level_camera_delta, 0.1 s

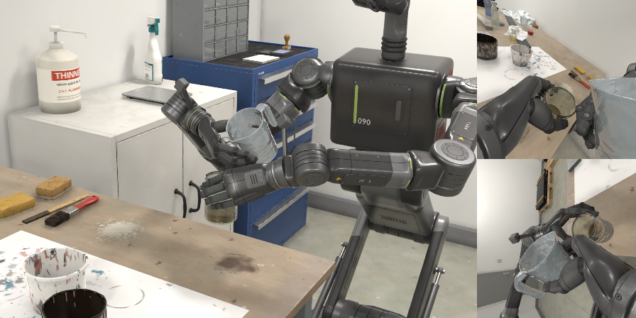R 45 423 1319, 99 -4 -16, -12 55 -83, 80, tips 15 0 124, 20 101 126, 3 90 125, -12 90 122, -28 94 107. L -19 509 1251, -42 53 73, 87 0 50, 66, tips 14 -10 125, 21 -92 127, 4 -90 125, -13 -89 121, -27 -90 109. Camera 658, 1 33 94, 100 -3 0

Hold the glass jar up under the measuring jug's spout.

R499499500502500498485t506550491i499481504m501488499r500503500 L500499500500500500485t504457488i500513501m500520497r500506500
